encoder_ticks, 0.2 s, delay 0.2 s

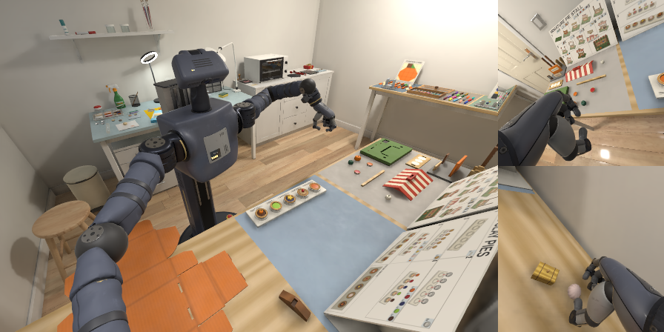R joints 83 56 -83 40 101 -53 -23, 669 -566 22, 0 0 -100, 100 5 0, 24, tips 16 20 107, 16 74 108, 6 44 74, -10 40 66, -21 40 60. L joints 88 105 -65 128 84 -78 36, 381 447 171, 0 -1 -100, -98 -20 0, 12, tips 17 -27 107, 17 -66 108, 6 -43 74, -10 -40 66, -22 -39 60. Torso joints 554. Base. Camera 695 -490 621, -53 63 -57, 78 63 -3
2991,2681,1101,2507,3196,1448,1781,24,16,20,107,16,74,108,6,44,74,-10,40,66,-21,40,60,3055,3244,1309,3500,3002,1163,2455,12,17,-27,107,17,-66,108,6,-43,74,-10,-40,66,-22,-39,60,554,0,0,2048

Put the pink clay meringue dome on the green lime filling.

2979,2675,1106,2494,3202,1455,1769,20,17,24,107,17,69,108,6,44,75,-10,41,66,-22,39,60,3054,3245,1310,3498,3001,1163,2451,12,17,-28,107,17,-66,108,6,-43,74,-10,-40,66,-21,-39,59,554,0,0,2048
